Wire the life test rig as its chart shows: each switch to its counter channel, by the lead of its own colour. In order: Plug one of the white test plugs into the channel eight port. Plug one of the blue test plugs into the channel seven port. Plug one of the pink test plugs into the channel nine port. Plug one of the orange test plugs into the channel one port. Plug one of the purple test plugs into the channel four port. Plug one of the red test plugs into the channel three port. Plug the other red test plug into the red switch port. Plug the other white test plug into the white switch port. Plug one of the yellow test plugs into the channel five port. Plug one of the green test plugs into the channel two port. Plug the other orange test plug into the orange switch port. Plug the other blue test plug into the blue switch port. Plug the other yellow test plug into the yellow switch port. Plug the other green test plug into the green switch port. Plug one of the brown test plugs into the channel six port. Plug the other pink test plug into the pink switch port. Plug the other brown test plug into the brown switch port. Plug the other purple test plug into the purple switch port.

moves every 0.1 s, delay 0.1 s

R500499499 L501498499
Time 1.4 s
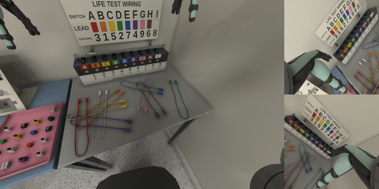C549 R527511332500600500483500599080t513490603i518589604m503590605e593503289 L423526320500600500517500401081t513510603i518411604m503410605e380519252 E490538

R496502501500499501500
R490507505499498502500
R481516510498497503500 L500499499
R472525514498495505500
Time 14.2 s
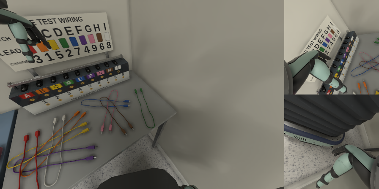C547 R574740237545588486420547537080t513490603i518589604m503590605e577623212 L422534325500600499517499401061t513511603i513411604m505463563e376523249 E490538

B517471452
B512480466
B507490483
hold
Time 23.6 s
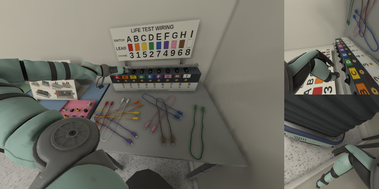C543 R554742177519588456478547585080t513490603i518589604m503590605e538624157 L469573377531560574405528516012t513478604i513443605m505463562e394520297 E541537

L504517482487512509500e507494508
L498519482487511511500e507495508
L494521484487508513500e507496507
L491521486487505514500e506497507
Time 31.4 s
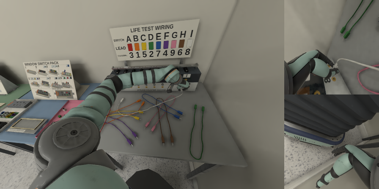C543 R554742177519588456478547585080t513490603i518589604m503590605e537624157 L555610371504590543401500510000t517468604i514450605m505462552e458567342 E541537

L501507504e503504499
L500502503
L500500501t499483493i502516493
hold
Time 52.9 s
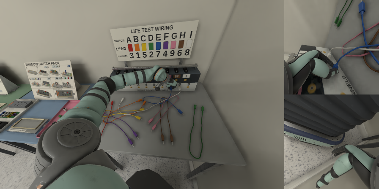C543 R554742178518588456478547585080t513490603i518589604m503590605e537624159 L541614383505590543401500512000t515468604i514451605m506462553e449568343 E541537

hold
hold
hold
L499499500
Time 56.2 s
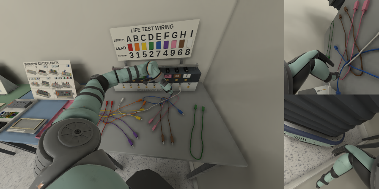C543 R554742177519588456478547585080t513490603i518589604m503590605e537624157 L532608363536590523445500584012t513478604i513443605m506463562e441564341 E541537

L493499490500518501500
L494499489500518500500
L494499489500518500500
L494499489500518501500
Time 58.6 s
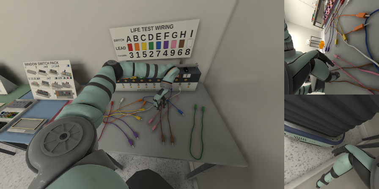C543 R554742177519588456478547585080t513490603i518589604m503590605e537624157 L516609334519591464589500546012t513478604i513443605m506463562e462550343 E541537

L495499488501518500500
L494498489500518500500
L494499489500518500500
L495499489500518500500
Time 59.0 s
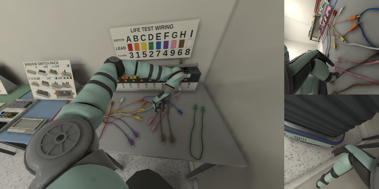C543 R554742177519588456478547585080t513490603i518589604m503590605e537624157 L513609330508592461598500520012t513478604i513443605m506463562e465546343 E541537

L495499488500518500500
L495499488500518501500
L495499488501518500500
L494499488501518500500
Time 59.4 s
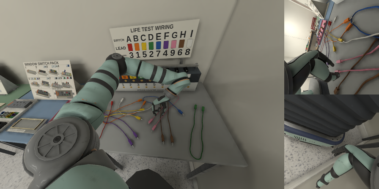C543 R554742177519588456478547585080t513490603i518589604m503590605e537624157 L511610325497592460600500492012t513478604i513443605m506463562e469543342 E541537

L494499488500518500500
L495499489500518500500
L495499488500518500500
L494499488500518500500
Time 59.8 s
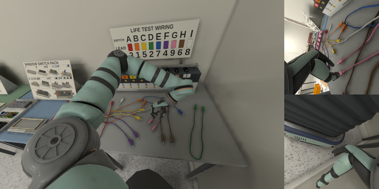C543 R554742177519588456478547585080t513490603i518589604m503590605e537624157 L508610320486592463594500465012t513478604i513443605m506463562e472540341 E541537

L494501488500518500500
L495502489500517500500
L497501493500510500500
L498500497
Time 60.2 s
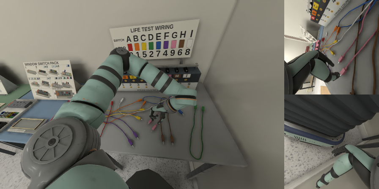C543 R554742177518588456478547585080t513490603i518589604m503590605e537624157 L506611316477592468582500442012t513478604i513443605m506463562e475537340 E541537

hold
hold
hold
hold
L499502498500503500500
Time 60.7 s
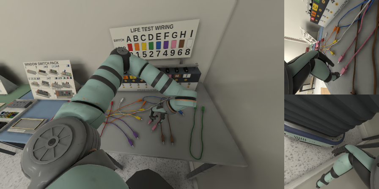C543 R554742177518588456478547585080t513490603i518589604m503590605e537624157 L506611315477592468581500442012t513478604i513443605m506463562e475537340 E541537

L498505496500505500500
L498505497501504500500
L499504498
L499502499
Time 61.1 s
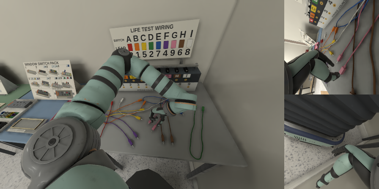C543 R554742177518588456478547585080t513490603i518589604m503590605e537624157 L505613315475592469578500438012t513478604i513443605m506463562e477538340 E541537

hold
hold
L498507499
L498515498499500499500
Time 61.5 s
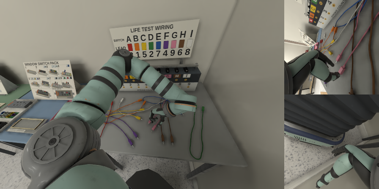C543 R554742177518588456478547585080t513490603i518589604m503590605e537624157 L505614314475592470578500437012t513478604i513443605m506463562e477539340 E541537

L498515498
L498511499
L499507499e499509501
L500503499
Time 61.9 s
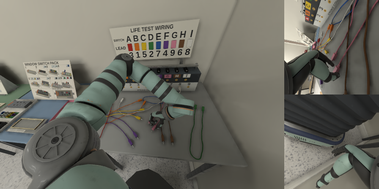C543 R554742177518588456478547585080t513490603i518589604m503590605e537624157 L505620314476592469578499437012t513478604i513443605m506463562e477543340 E541537

hold
L499499499
Lt500498500i500502500
Lt499496500i500504500
Li500504500
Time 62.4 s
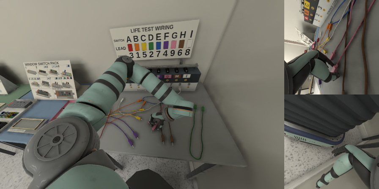C543 R554742177518588456478547585080t513490603i518589604m503590605e537624157 L505622314476592469578499437012t513478604i513444605m506463562e477545341 E541537

Lt499497500i500504500
Lt500497500i500504500
Lt500497500i500504500
Lt500497500i500505500
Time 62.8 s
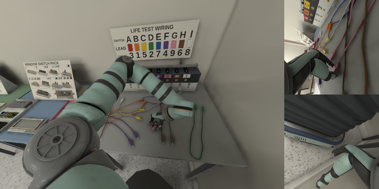C543 R554742177518588456478547585080t513490603i518589604m503590605e537624157 L505622314476592469578499437005t512474604i513448605m506463562e477545341 E541537

Lt500496500i500505500
Lt501498500i501503499
Lt501494498i501507497m500500499
Lt501490496i502510495m500500497
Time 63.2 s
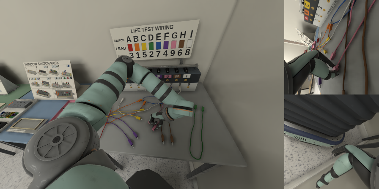C543 R554742177518588456478547585080t513490603i518589604m503590605e537624157 L505622314476592469578499437003t512472605i513451606m506463562e477545341 E541537

Li502509496
Lt500492498i501506498m500500497
Lt500496499i500504499m500500497
hold
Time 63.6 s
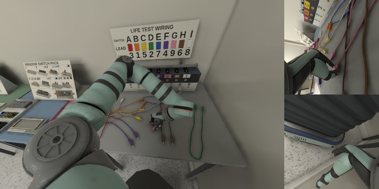C543 R554742177518588456478547585080t513490603i518589604m503590605e537624157 L505622314476592469578499437002t513472604i514452605m506463559e477545341 E541537

Lm500500498
hold
L499498500t501494498i501506498
L499493500t501492498i501508498m500500499
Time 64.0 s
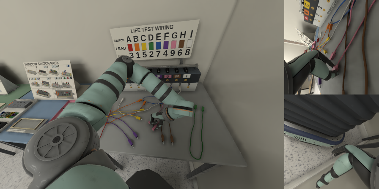C543 R554742177518588456478547585080t513490603i518589604m503590605e537624157 L505622314476592469578499437002t512472604i513451605m506463556e477545341 E541537

L500486499m500500498
L501477500500498500500
L502469502500496500500m500500498
L504465505500490501500m500499498
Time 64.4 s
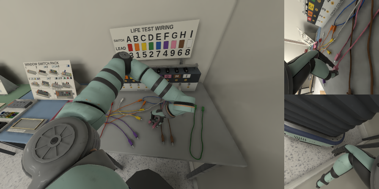C543 R554742177518588456478547585080t513490603i518589604m503590605e537624157 L505615314477592468579499439002t513472604i513451605m506463554e476541340 E541537

L508465507500485501500t502490497i502510496
L510469509500482500500t501488496i502512495
L510474509500482500500t502486495i503513494
L509479509500482500500t501488496i502511496
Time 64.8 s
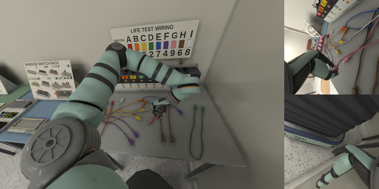C543 R554742177518588456478547585080t513490603i518589604m503590605e537624157 L509601318484592464591499459002t513472604i513452605m506462553e473533340 E541537

L509484509500482500500t501492498i501507498
L509488508500482500500
L509491508500482500500t502491497i501509497
L509493509500482501500t502492498i501508497
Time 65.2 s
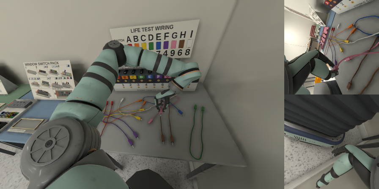C543 R554742177518588456478547585080t513490603i518589604m503590605e537624157 L514594322495592461599499485002t513471604i514451605m506462553e471531340 E541537

L509495509500482500500t501490497i501510496
L509497508500482500500t501489496i501512495e498512503
L509497508500482500500t501490497i501510497
L509498508500482500500t501492498i501507498
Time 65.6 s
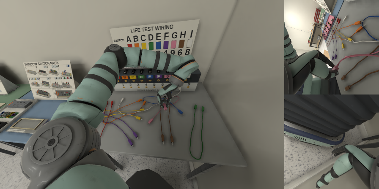C543 R554742177518588456478547585080t513490603i518589604m503590605e537624157 L519593326505592460599500513002t513471604i513452605m506462553e471534341 E541537

L509499508500482499500
L510499508500482499500i501508497
L509499508500482500500
L509499508500482500500
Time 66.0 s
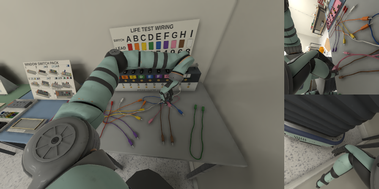C543 R554742177518588456478547585080t513490603i518589604m503590605e537624157 L524593330516592463592500540002t513471604i513451605m506462553e470539342 E541537

L510498507500482500500
L510499507500482500500
L509499508500482499500
L509498508500482499500
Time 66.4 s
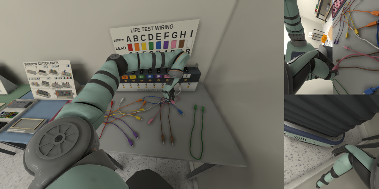C543 R554742177518588456478547585080t513490603i518589604m503590605e537624157 L529593334525592469577501563002t513471604i513451605m506462553e469543342 E541537

L509499507500482500500
L510499507500482500500
L510498507500482499500
L510499508500482499500
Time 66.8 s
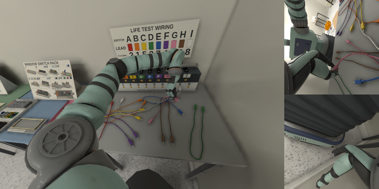C543 R554742177518588456478547585080t513490603i518589604m503590605e537624157 L533593338533592477557501582002t513471604i513451605m506462553e467548343 E541537

L509499508500482500500
L510498507500482500500
L510498507501482499500
L510498507500482499500
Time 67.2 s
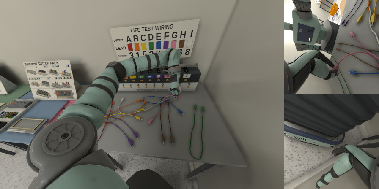C543 R554742177519588456478547585080t513490603i518589604m503590605e537624157 L538593342538592486532501595002t513471604i513451605m506462553e465551343 E541537

L510499507500482499500
L510499507500482500500
L510499507500482500500
L510498507500482499500e496511500
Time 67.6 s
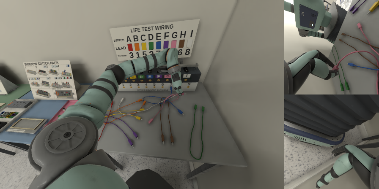C543 R554742177519588456478547585080t513490603i518589604m503590605e537624157 L543593345540592497505501600002t513471604i513451605m506462553e463555343 E541537

L510498507501482499500t502490497i502509497
L510498507501482499500t501492497i501507498
L511498507500481499500
L511499507500482500500
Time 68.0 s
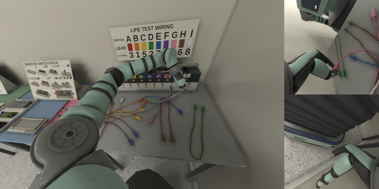C543 R554741177519588456478547585080t513490603i518589604m503590605e537624157 L548592349540591509478500597002t513471604i513451605m506462553e461558343 E541537

L511498507500482500500t501492498i502510497
L511498507500482499500t501490497i502512496
L510498507501482499500t501492498i502509497
L510499507501482499500t501491497i501509497
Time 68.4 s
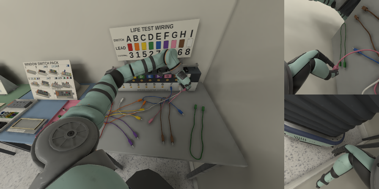C543 R554741177518588456478547585080t513490603i518589604m503590605e537624157 L553592353536591519452500588002t513471604i514452605m506462553e461560343 E541537

L511499507500482499500t501489496i501510496
L511500507500482500500t501491497i501509497
L511500507500482500500
L511502507501482499500t501489497i502511496
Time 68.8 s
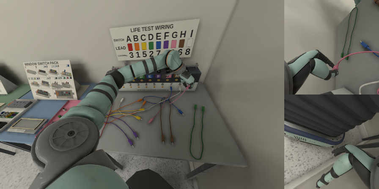C543 R554741177519588456478547585080t513490603i518589604m503590605e537624157 L558593357529591529430500571002t513471604i513451605m506462553e461561343 E541537

L511503507501482499500t501488496i502513495
L511504507500482500500t501486495i502515494
L511506508500482500500t502484494i503516493
L511510508501482500500t502482493i503518492
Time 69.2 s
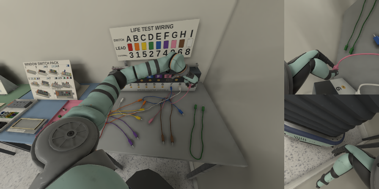C543 R554741177519588456478547585080t513490603i518589604m503590605e537624157 L563595361521591536413500549001t513471604i513452605m506462553e464561342 E541537

L512514508501481500500
L512519508501481500500
L511522508501482499500t505484494
L509522510501486499500
